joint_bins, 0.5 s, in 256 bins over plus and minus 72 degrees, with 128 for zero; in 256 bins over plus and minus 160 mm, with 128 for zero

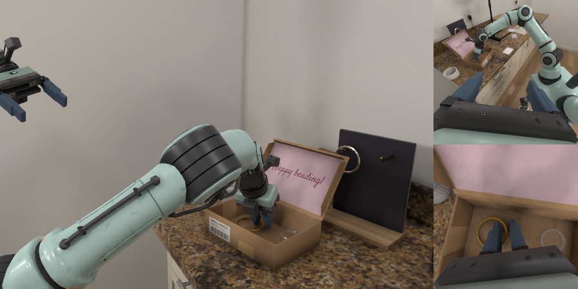R joints 61 32 59 88 118 -42 26, 492 -415 26, 49 -9 -87, -19 -98 0, 21. L joints -4 6 2 83 41 94 72, 317 68 314, -18 -86 -47, -94 29 -18, 94. Torso joints 306. Camera -373 -581 467, 91 30 -27, 32 -95 0

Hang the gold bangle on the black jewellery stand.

128 128 128 128 128 128 128 1 128 128 128 128 128 128 128 255 128
